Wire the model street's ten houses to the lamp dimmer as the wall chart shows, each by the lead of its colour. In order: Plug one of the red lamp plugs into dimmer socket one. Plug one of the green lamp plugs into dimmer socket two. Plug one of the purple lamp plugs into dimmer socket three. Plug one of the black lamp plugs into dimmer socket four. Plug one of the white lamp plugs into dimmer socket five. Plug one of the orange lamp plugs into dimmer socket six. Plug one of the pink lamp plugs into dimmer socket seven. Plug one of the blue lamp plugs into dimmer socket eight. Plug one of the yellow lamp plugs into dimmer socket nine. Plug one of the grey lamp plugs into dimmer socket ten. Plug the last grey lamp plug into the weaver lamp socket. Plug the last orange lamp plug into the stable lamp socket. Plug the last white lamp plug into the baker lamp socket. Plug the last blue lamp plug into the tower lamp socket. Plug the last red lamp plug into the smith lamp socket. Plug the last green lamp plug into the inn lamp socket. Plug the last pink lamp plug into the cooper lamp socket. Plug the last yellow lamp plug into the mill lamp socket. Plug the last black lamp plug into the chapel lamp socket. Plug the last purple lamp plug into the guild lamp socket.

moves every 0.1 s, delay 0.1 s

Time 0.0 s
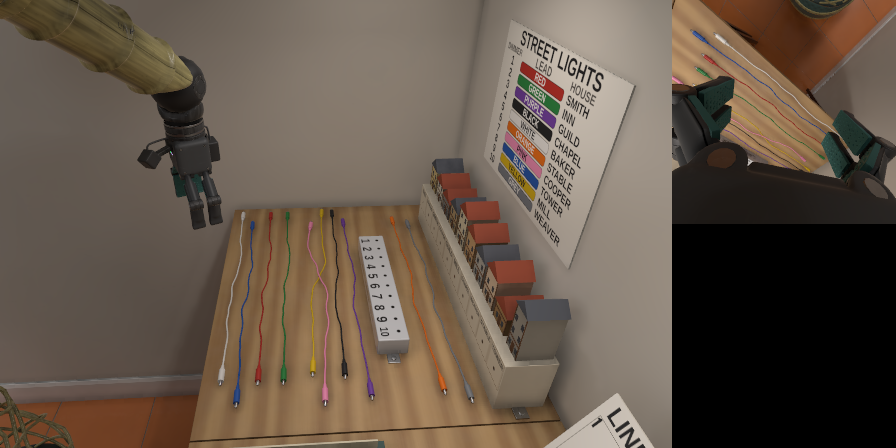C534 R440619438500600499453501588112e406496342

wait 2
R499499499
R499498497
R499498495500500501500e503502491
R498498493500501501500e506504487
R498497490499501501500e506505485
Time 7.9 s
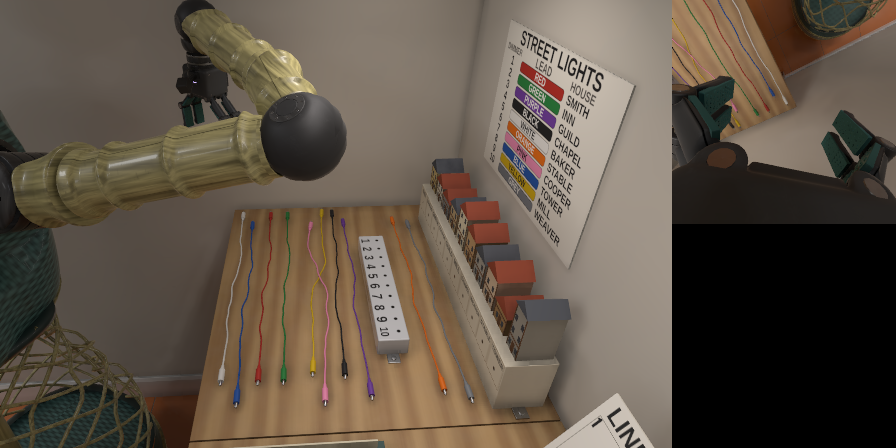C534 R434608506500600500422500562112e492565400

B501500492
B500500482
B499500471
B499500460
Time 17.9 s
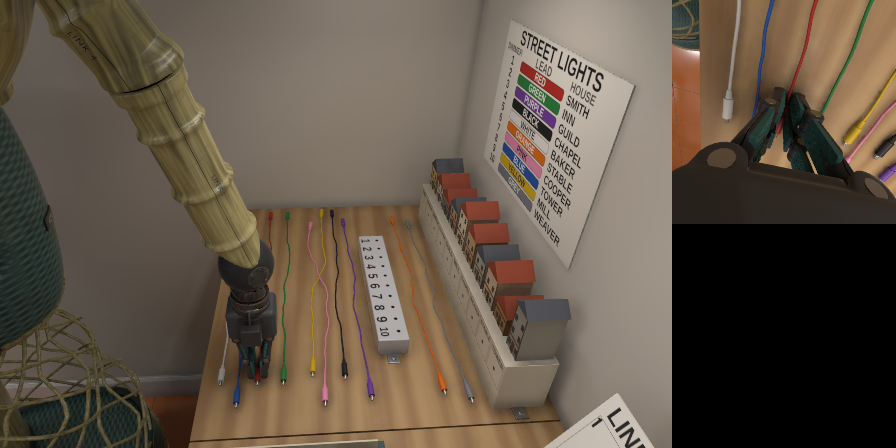C534 R468675397500600500600500508010e431505376

hold
hold
R500493501
R500484501
R501469503502502499500
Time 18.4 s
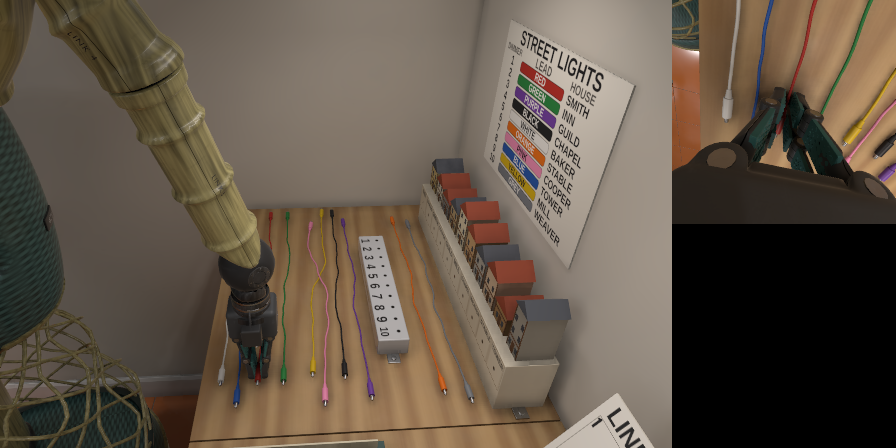C534 R468673398500600500600500508010e429503375

R503457507504504497500e464477474
R508451515508507494500e460477471
R514454524512511490500e463481474
R521468535515514487500e478489487
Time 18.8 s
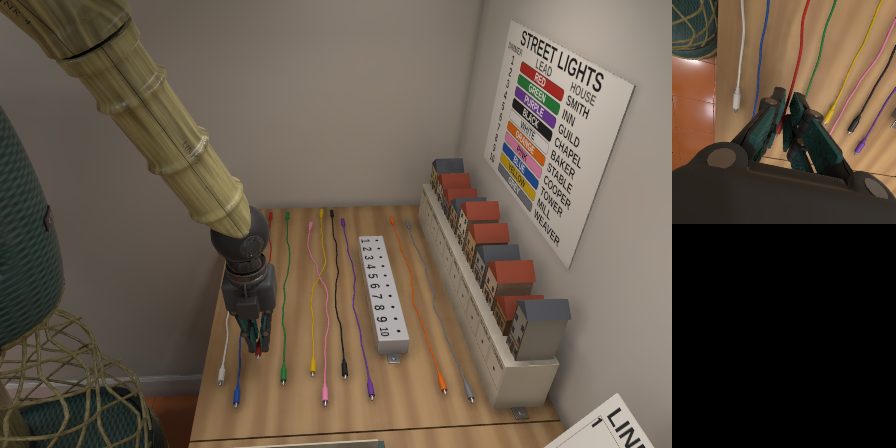C534 R471655402508599509600492500010e413493364

R526483544518517485500
R530493550520519484500
R531498553522520482500
R532499554523520481500
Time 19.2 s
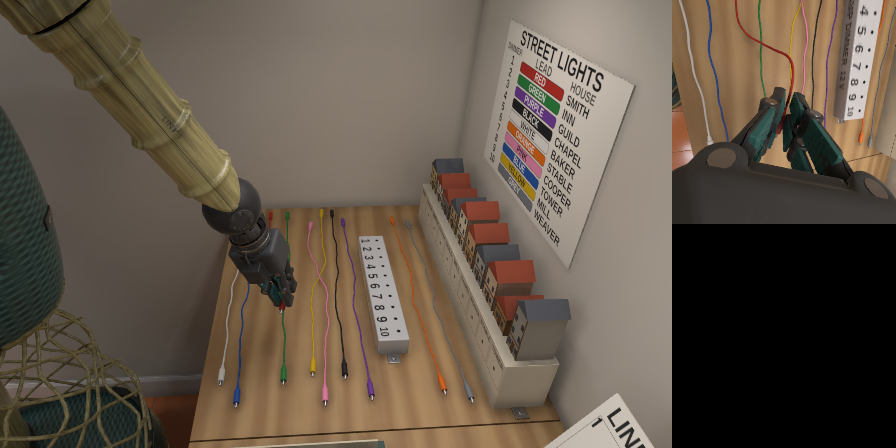C534 R483648422534589528592474470010e414493372

R533499554522520481500e528514548
R533499554522521481500e530519555
R532499554522521480500e533526557
R532498553522521480500e535533556
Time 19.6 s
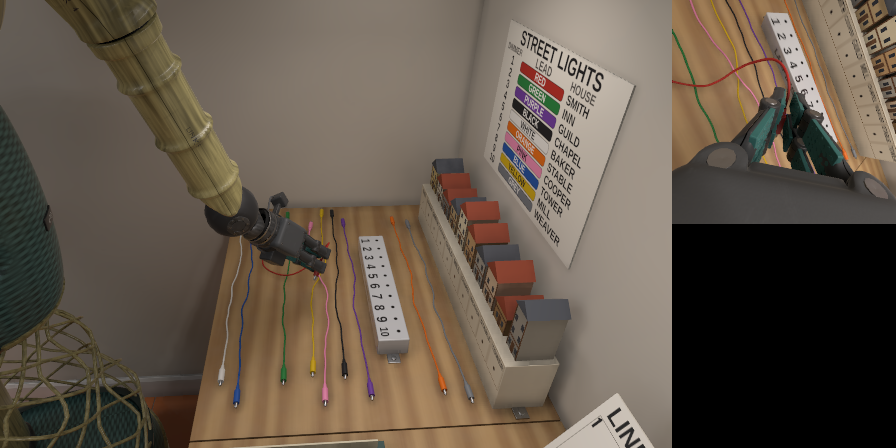C534 R497647445567564538569467435010e427500394

R532499552523520481500e538540551
R531500552522520481500e545549534
R530500551521520481500
R530500549521520481500
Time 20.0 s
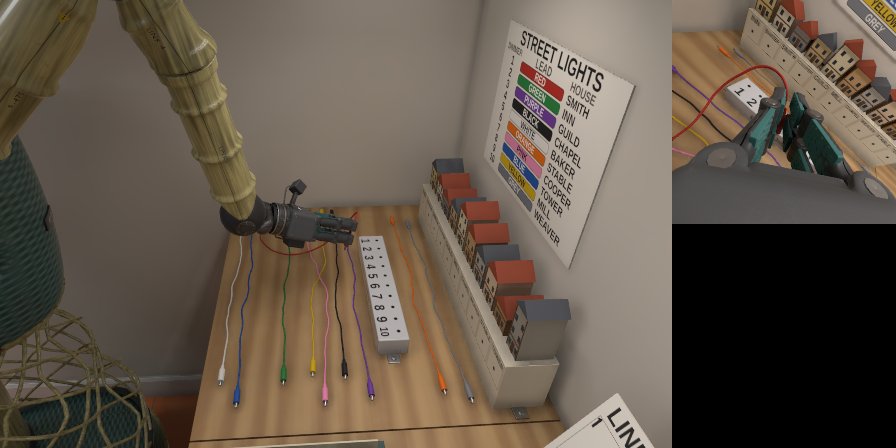C534 R512646467591531529537478410010e443519411

R528502548520519482500e528556549
R521511539516515486500e526556538
R513519526511510490500e530555515
R507521512506505494500e524542503
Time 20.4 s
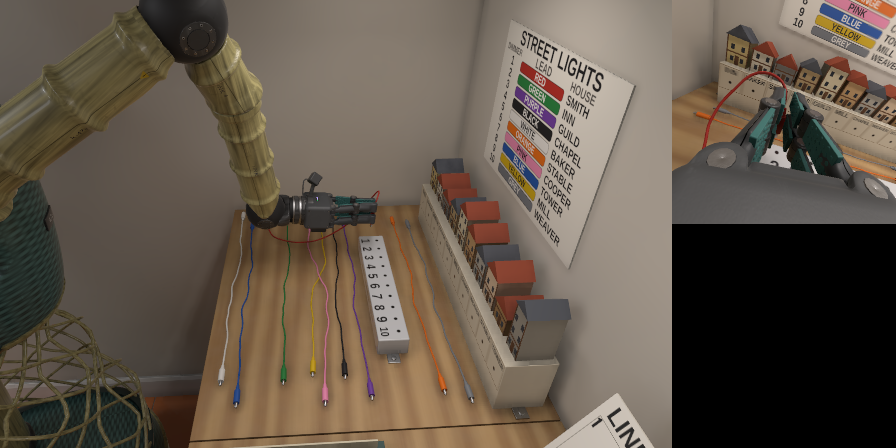C534 R522648486599504510510497401010e455542425

R503518503
R499510501
hold
R500501500
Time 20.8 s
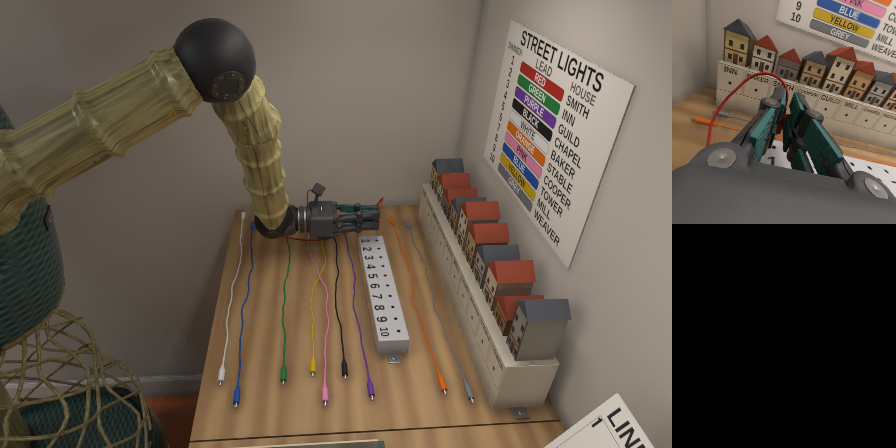C534 R524654488600500508508500400010e459548426

hold
hold
hold
R499501500
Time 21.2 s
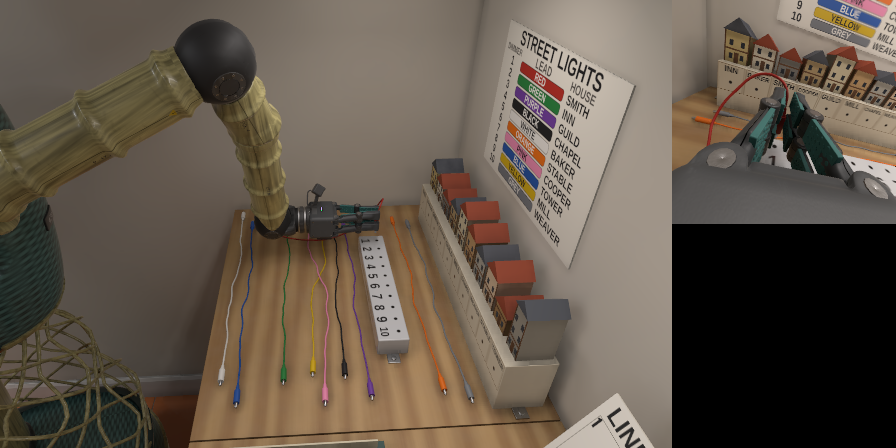C534 R524654488600500508508500400010e459548426

R500504499
R501505499
R501505500
R500505500
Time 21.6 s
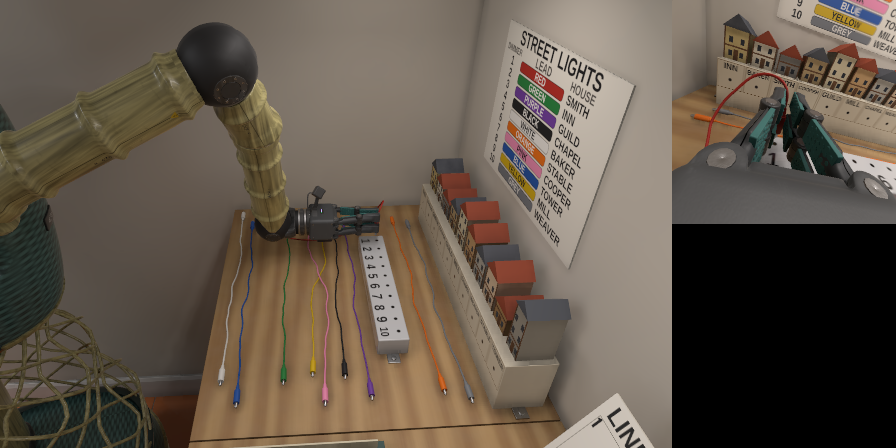C534 R524656487600500508508500400010e459550426

R500506499
R501506499
R501506500
R500505500
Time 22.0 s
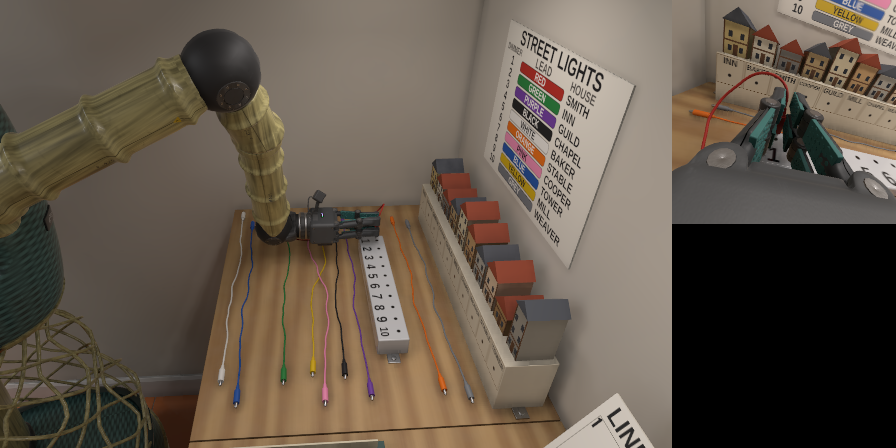C534 R524659487600500508508500400010e460552426

R499505500
R499505500
R500507500
R500509500
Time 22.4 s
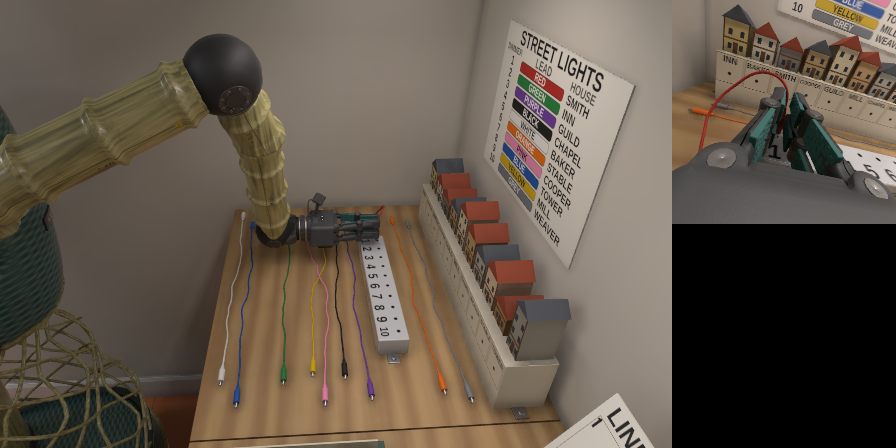C534 R524660487600498507507500400010e461554427

R499510501
R498509501
hold
R498505501
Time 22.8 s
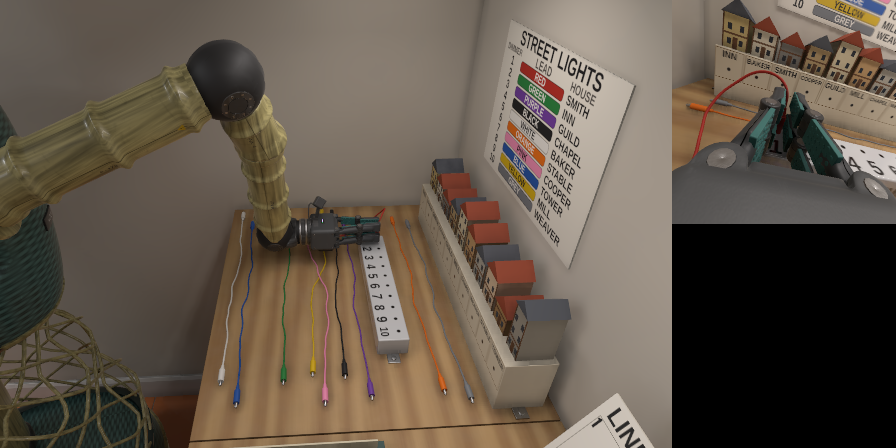C534 R524662487600498507507500400010e461555427

hold
hold
R499502501e498497501
R499500500500500502510
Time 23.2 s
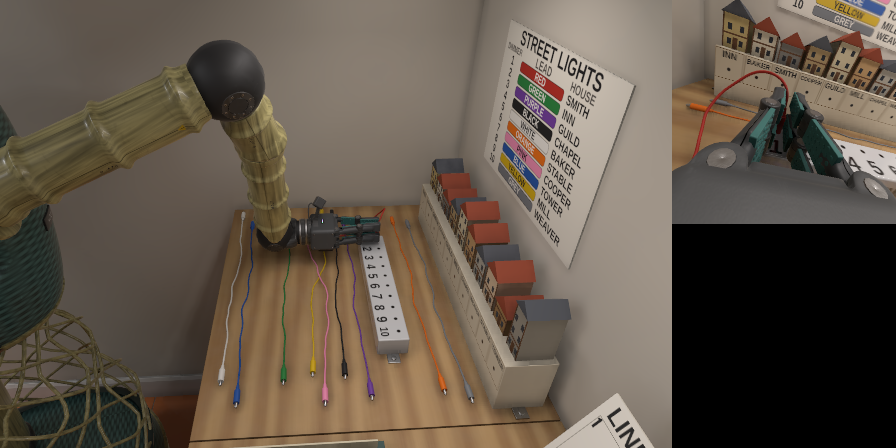C534 R524662487600499507507500400010e461555428

hold
hold
hold
R499499500
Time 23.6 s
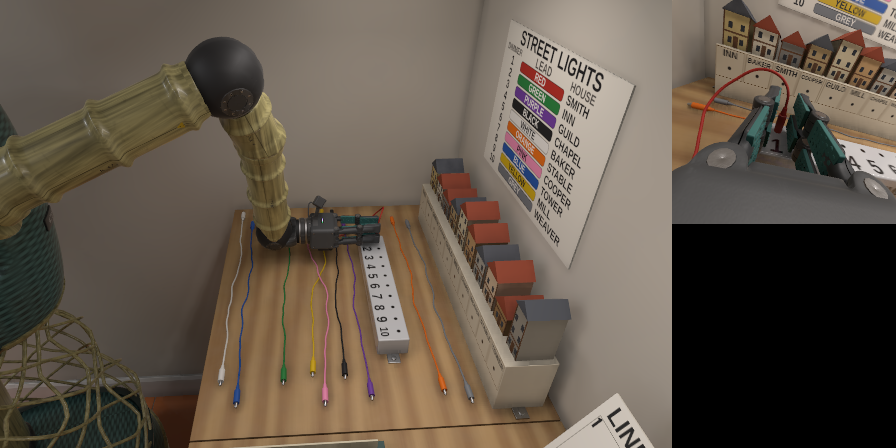C534 R524662487600500507507500400020e461555428

R495499500
R490496499
R482485497500499500500
R476474494498498502500
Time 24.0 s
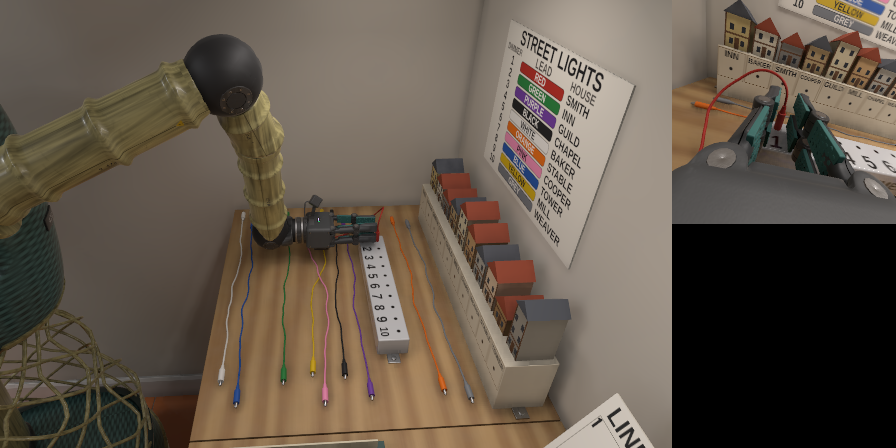C534 R520659486600500508508500400020e460551427

R476470486494494506500e483455480
R479471476489489509540e478444469
R482481463484484513500e476441455
R482493453480481517500e473443445
